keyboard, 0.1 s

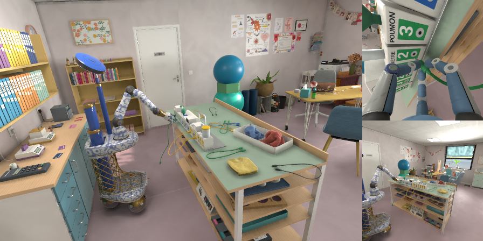R -131 750 1983, 70 59 40, -65 76 1, 12, tips 0 -12 144, 14 6 145, -13 6 146. Base. Camera 1660, -3 36 93, 100 8 0

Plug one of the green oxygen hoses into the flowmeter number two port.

> x12
